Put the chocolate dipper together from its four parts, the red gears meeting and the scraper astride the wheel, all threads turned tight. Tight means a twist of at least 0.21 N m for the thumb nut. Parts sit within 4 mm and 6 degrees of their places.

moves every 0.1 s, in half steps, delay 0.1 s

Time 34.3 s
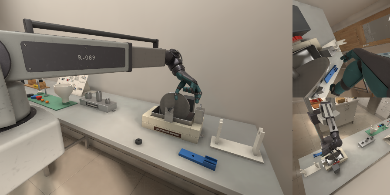C518 R551551411482590461592501460083t515498622i524596621m506597623r491531578l482532570e515504420

R502508487
R501502499500504500500
hold
hold
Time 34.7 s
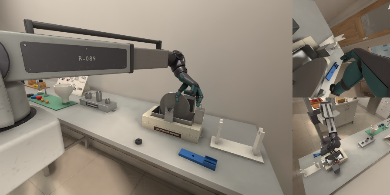C518 R551553408479591465587501452083t515498622i524596621m506597623r491531578l482532570e518505419

R502510487503514497500
R505522472506530495500
R505528463507538493500
R504528462507538493500
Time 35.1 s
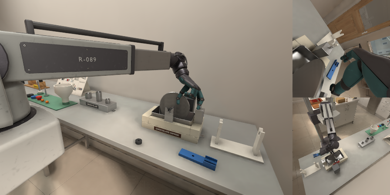C518 R552556405477593470580501440083t515498622i524596621m506597623r491531578l482532570e520507417

R502528463507538493500
R502530463505538493500
R499530463505538493500
R499530463505538493500
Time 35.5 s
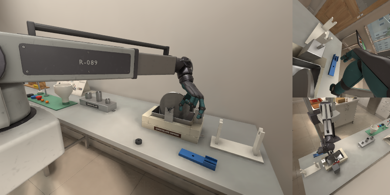C518 R552562397475595482560501420083t515498622i524596621m506597623r491531578l482532570e526511410

R499530463503538492500
R498530464503538492500
R498528464503538492500
R498528464502538490500
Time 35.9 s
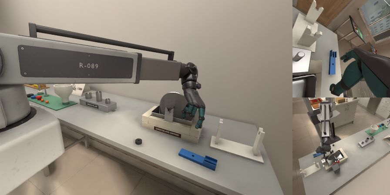C518 R552569389477597492535501406083t515498622i524596621m506597623r491531578l482532570e530516404

R498526467502536490500
R496526469502536490500
R496526469499538490500
R496526469499538490500
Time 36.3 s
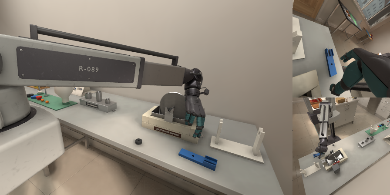C518 R552575382483599500509501400083t515498622i524596621m506597623r491531578l482532570e533521397

R496524471499536490500
R497524473498538491500
R497524476498538491500
R497524479498538491500
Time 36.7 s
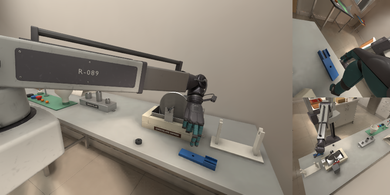C518 R551580376491600503481501402083t515498622i524596621m506597623r491531578l482532570e536525390

R497522481498536491500
R497520484496536493500
R496518490496532493500
R499516496496526496500
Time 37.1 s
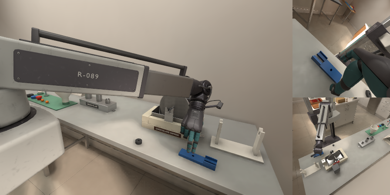C518 R551585372498600502455501411083t515498622i524596621m506597623r491531578l482532570e539529386

R501518499497516497500
R500518500499510499500
R499512501
hold
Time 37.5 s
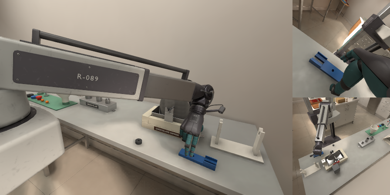C518 R551588371500600501445501416083t515498622i524596621m506597623r491531578l482532570e541533384

hold
hold
R500510500499500499500t500503500i500497501m500497500
R500520497t500507500i500493502m500494500
R500526497t500510500i500490502m500491500
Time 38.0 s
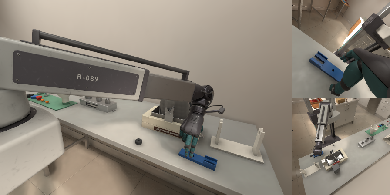C518 R551589371501600501445501416083t515499622i524596621m506597623r491531578l482532570e541534384

R500524497500502500500t500511500i500489501m500489500
R501522499t500510500i500489500m500489500
R500522500t500507500i500491500m500489500
R499518501t500506500i500491500m500489500
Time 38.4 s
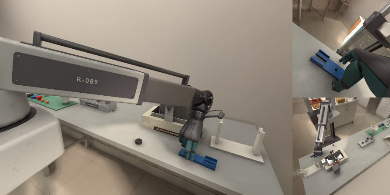C518 R551595370501600500445501417058t515510622i524583623m506585623r491531578l482532570e541538384

R500510503t500505500i500491500m500488500
R501504501t500506500i500495500m500494500
Rt499507500i500494500m500494500
Rt499508500
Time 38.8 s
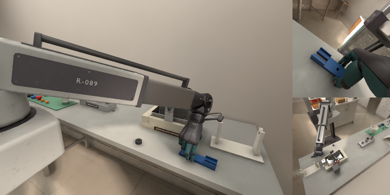C518 R551597370501600500445501417039t516518622i524572623m506572623r491531578l482532570e541541384

Rt501513496i499490498m500490496r500499498l501500499
Rt504531488i498481495m499481492r500499496l501499496
Rt505541480i497475492m499476488l502499496
Rt505543480m499478490r500499496l502499496
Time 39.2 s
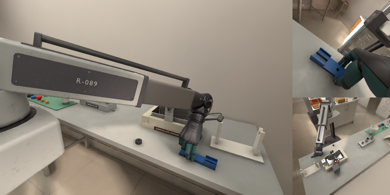C518 R551597370501600501445501417035t515519622i523569623m506569622r492531577l482532569e541541384

Rt505544479m499478490r500499496l502500496
Rr500499496l502498498
Rt505543479i498476492m500478490
hold
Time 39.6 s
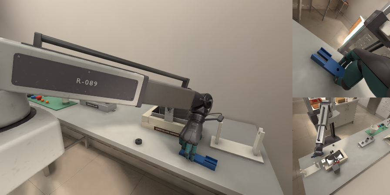C518 R551597370501600500445501417033t515520622i523569623m504568622r492530573l484531563e541541384

Rt505542480
hold
hold
hold
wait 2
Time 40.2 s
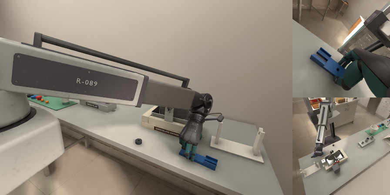C518 R551597370501600500445501417033t515520622i524569623m505568622r492529572l484529563e541541384

hold
R500486503500496500500
R500470503500490500500
R502458506500480500500
R504454510500470500500
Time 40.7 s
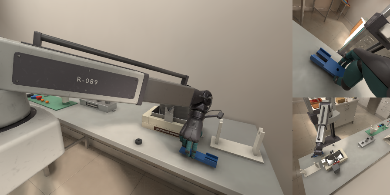C518 R551594370501600501447501415033t515520622i524569623m505568622r492529572l484529563e540538384

R509448516500464500500
R510444520499462499500
R513444523499460499500
R514446528500460500500
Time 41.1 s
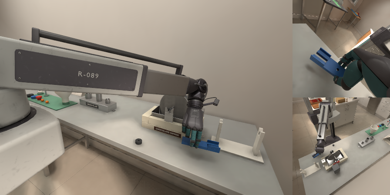C518 R553582374501600501473501404033t515520622i524569623m505568622r492529572l484529563e535529388

R516446531500460500500
R515446532500462500500
R518446532500462500500
R519448534499462499500
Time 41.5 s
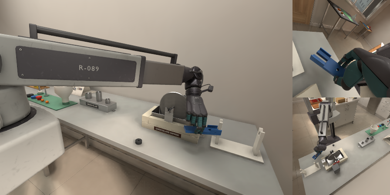C518 R556570380500600501502501400033t515520622i524569623m505568622r492529572l484529563e531519393

R519448537499460499500
R518452535500460500500
R518454535500462500500
R518458535500462500500
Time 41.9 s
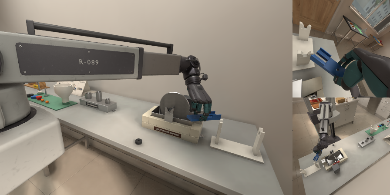C518 R560560387500600500531500405033t515520622i524569623m505568622r492529572l484529563e528510397

R519460534501460499500
R516466531501460499500
R515468529501460499500
R517474528500462500500
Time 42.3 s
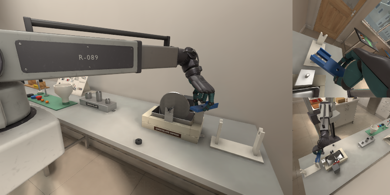C518 R563551394500600500557500418033t515520622i524569623m505568622r492529572l484529563e525502399

R515478526500462500500
R514482525501462499500
R511486522501460499500
R510490520500460500500
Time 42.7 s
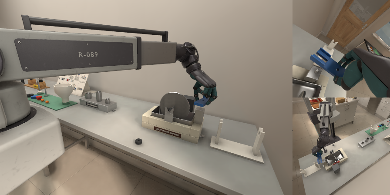C518 R566547399500600500578500437033t515520622i524569623m505568622r492529572l484529563e523498399

R510494518500462500500
R509496516501462499500
R508496515501460499500
R508494515501460499500
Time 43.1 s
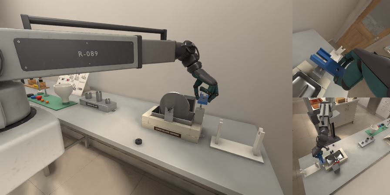C518 R568546403500600500593500462033t515520622i524569623m505568622r492529572l484529563e521497396

R508494515501462499500
R505496514500462500500
R505496514500460500500
R506494513501460499500
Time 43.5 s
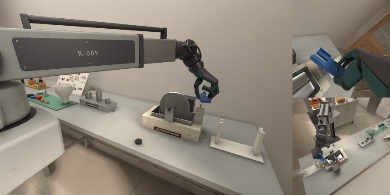C518 R570545406500600500600500490033t515520622i524569623m505568622r492529572l484529563e521496391

R505494512501462499500
R503494513500462500500
R505492514500460500500
R505492512501460501500
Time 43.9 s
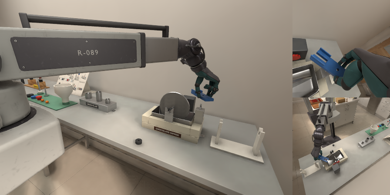C518 R571543408500600499598500519033t515520622i524569623m505568622r492529572l484529563e522495386

R505494512501460501500
R503494513501462499500
R503494513501462499500
R502496511500460500500
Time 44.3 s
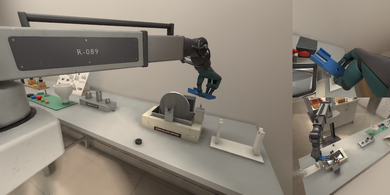C518 R571542411501600500589499546033t515520622i524569623m505568622r492529572l484529563e526494382

R504496510500460500500
R502496509501460501500
R502498509501462501500
R502500509500462500500
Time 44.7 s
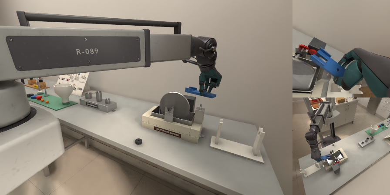C518 R572541412500600500572500570033t515520622i524569623m505568622r492529572l484529563e532493379

R502502509500464500500
R502504506501468499500
R501508504501476501500
R500508503501484501500
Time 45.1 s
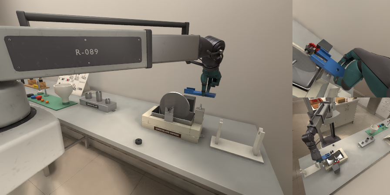C518 R572542414501600500552499585033t515520622i524569623m505568622r492529572l484529563e538494377

R499506501500492500500
R500502500
hold
hold
R499502501500500503500
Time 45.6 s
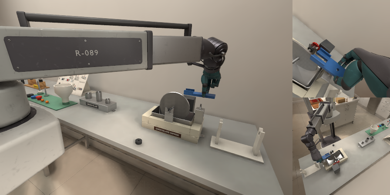C518 R572543414501600500548499588033t515520622i524569623m505568622r492529572l484529563e539495376

R499504501501498504500
R500508500
R501510501
R501516501
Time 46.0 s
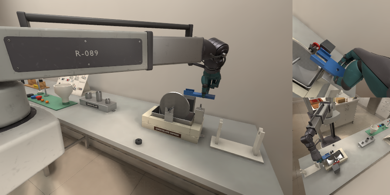C518 R572544413499600501547499588033t515520622i524569623m505568622r492529572l484529563e540496376

R500520503
R499524501
R499526501
R499522501
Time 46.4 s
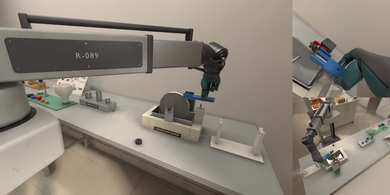C518 R572548413499600501547500588033t515520622i524569623m505568622r492529572l484529563e540499376

R501518501
hold
hold
R499500501
